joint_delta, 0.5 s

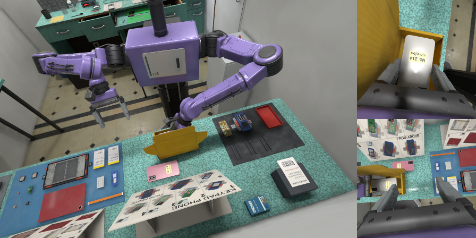R joints 136 77 70 139 65 94 20, 419 -217 306, 48 13 -87, 26 -97 0, 94. L joints 107 35 59 122 77 44 -7, 401 -1 98, 9 -46 -88, -98 -18 0, 75. Torso joints 795. Base. Camera 806 66 821, -57 -4 -82, 7 99 -10

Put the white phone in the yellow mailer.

R500500500500500500500500 L462483478480454467531490 B500500500
